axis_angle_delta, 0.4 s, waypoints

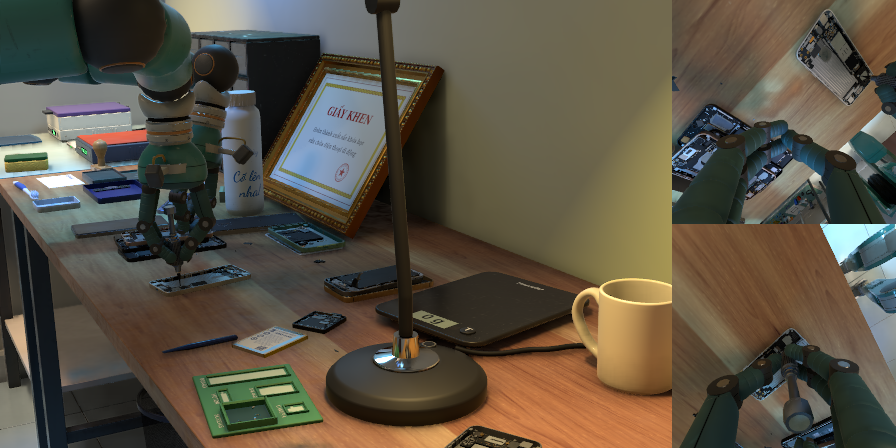R 508 -91 57, 1 0 -100, -85 52 -1, 3, tips 0 -9 145, 12 9 146, -12 13 145. L 562 49 56, -29 -12 -95, -70 -65 29, 0, tips 0 6 145, 12 -4 146, -12 -3 146. Base. Camera 172 -1256 391, 43 87 -25, 90 -45 -2

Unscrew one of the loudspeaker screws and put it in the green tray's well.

right position: 0.0 0.0 -0.2; rotation: -0.61 0.79 0.05 0.1; gripper: 0.0; thumb: 0.0 2.0 -1.0; index: 0.0 -0.9 -0.4; middle: 0.0 -2.2 -1.0
left position: 0.0 0.0 0.0; thumb: 0.0 -0.2 -0.1; index: 0.0 0.2 -0.1; middle: 0.0 0.2 0.0
base: 0.0 0.0 0.0
